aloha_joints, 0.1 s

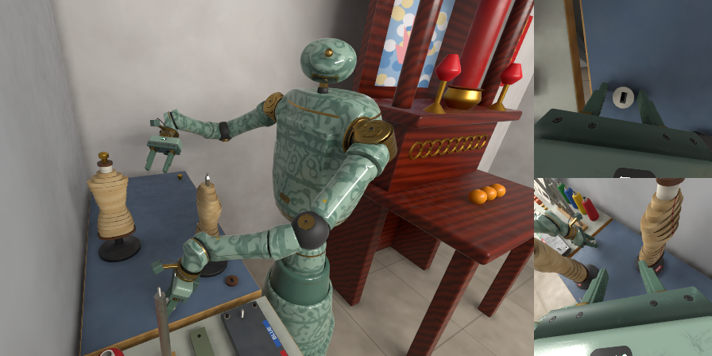R joints 38 51 -24 104 102 -77 -2, 538 -251 1086, 49 59 -65, 77 -64 0, 54. L joints 58 16 -78 57 62 -56 43, 602 103 819, 42 -17 -89, -35 -94 1, 52. Torso joints 404. Base. Camera 696 691 1485, -51 -76 -42, -85 52 8
[1.011, 0.280, -1.365, 0.996, 1.085, -0.971, 0.748, 0.48, 0.666, 0.896, -0.421, 1.812, 1.780, -1.339, -0.029, 0.49, 0.404, 0.000, 0.000, 0.000]

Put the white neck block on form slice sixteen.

[1.009, 0.284, -1.364, 1.000, 1.080, -0.961, 0.748, 0.28, 0.666, 0.896, -0.421, 1.811, 1.780, -1.339, -0.030, 0.49, 0.404, 0.000, 0.000, 0.000]
